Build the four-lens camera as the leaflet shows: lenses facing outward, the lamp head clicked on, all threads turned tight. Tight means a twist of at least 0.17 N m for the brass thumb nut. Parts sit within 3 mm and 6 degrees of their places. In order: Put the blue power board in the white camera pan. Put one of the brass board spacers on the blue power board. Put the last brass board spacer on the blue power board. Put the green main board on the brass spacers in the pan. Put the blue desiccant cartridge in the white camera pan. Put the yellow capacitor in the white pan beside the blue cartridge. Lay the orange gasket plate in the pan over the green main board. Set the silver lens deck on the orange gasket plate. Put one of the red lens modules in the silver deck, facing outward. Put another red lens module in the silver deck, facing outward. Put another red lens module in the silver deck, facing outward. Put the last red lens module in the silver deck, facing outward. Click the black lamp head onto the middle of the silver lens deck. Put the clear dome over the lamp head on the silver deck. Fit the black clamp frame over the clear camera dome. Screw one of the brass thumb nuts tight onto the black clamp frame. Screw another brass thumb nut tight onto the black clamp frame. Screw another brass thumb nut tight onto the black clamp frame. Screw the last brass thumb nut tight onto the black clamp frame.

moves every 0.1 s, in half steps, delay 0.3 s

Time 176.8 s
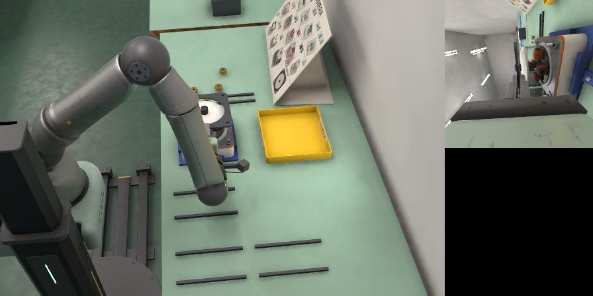C548 R483748495490506599501600494004e458662456

R501510502
R500510500
R500512500
R500514500
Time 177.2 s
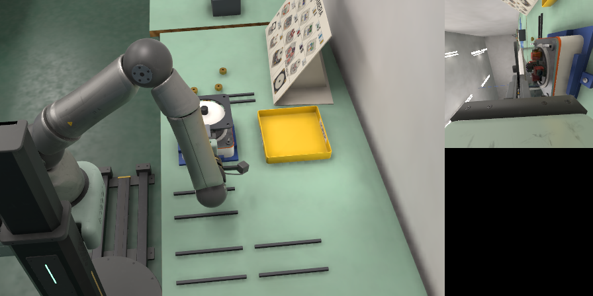C548 R483751496491506599501600494004e459663456

R500514500
R500510500
R500506500
R500504500
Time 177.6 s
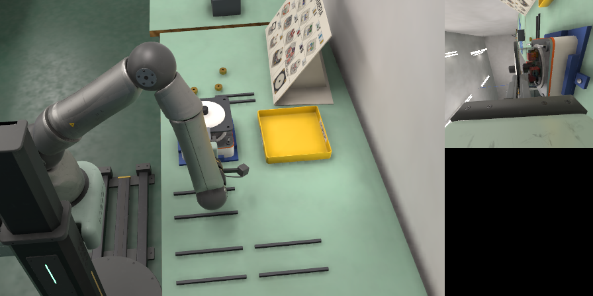C548 R483753496491506599501600494004e461665456

hold
hold
hold
hold
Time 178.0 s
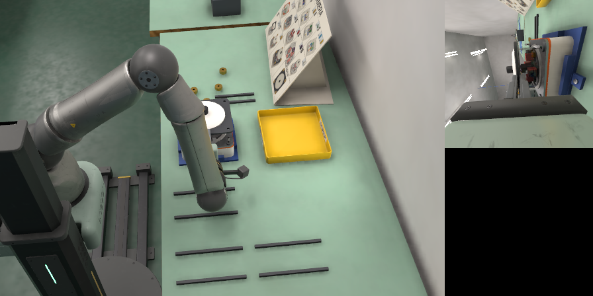C548 R483755496491506599501600494004e462667456

R500510500
R500520500
R502522499
R502518499
R500516500
R500514500
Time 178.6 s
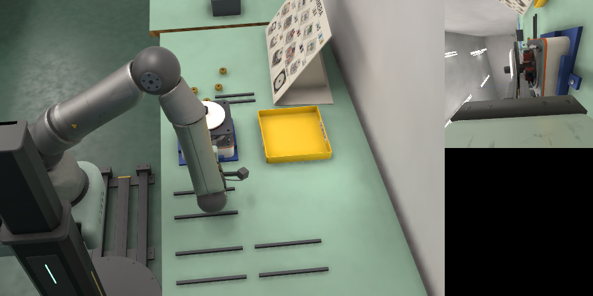C548 R483757496491506599501600494004e463669456

R500512500
R500510500
R500510500
R500510500
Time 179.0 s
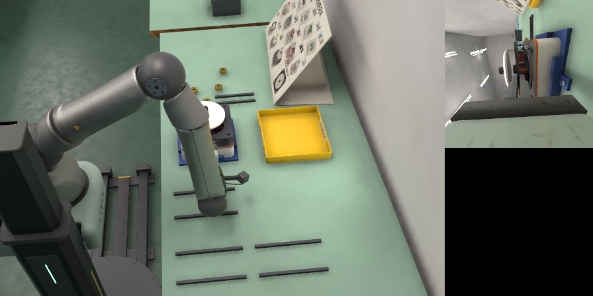C548 R483761496491506599501600494004e465672456

R500508500
R500506500
R500504500
hold
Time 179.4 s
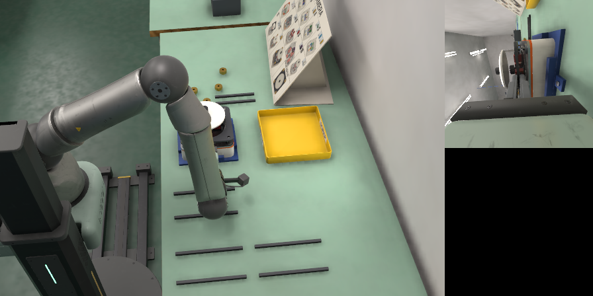C548 R484763496491506599501600494004e467674455

hold
R500498500500500500510
R500498500500500500509
R500498500
